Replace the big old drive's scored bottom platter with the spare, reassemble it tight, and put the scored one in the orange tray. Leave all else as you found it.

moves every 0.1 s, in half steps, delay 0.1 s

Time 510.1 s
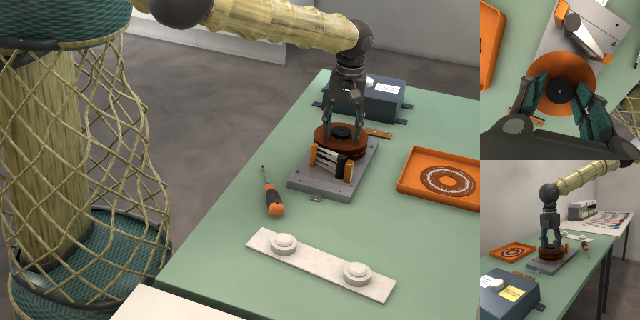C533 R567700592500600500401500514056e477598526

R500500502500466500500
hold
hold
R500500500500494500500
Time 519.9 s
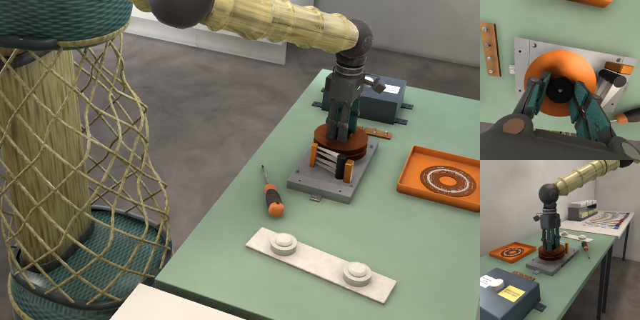C533 R567701592500600500440500420045e477597526

R500500498500602500500e497506497
R500500498500600500500
R501500496500600500500e497502497
R501500496500602500500
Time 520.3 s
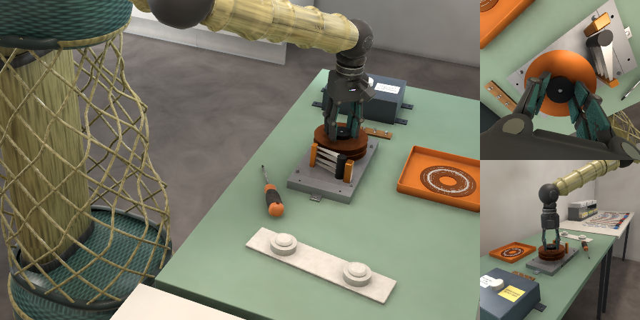C533 R567701592500600500401500483045e477597527

R499500496500602500500e499502498
R499500498500600500500e497504497
R499500498500600500500e497506497
R497500497500602502500
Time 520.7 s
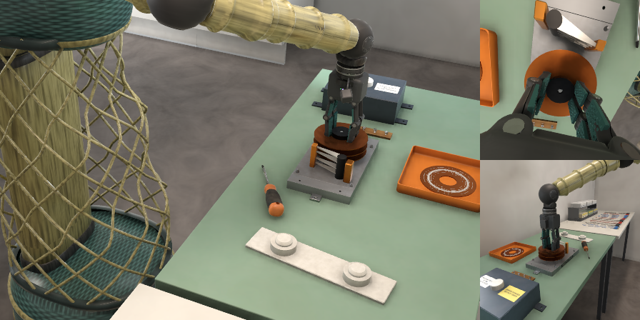C533 R567701592500600501417500555044e477598526

R497500497500602502500e500500500
R497500497500600502500e497504497
R497500497500600502500
R496500499500600502500e500502500
